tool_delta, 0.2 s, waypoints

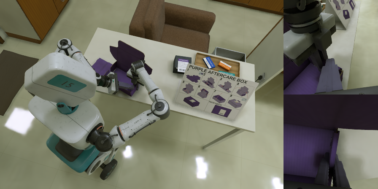R 20 1145 615, 0 100 0, 84 0 -54, 9. L -12 1075 578, 82 56 12, 14 1 -99, 0. Base. Camera 1165, 4 90 44, 100 -5 0

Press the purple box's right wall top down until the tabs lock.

R500500509500500500497 L477500516500492499502 B500500500
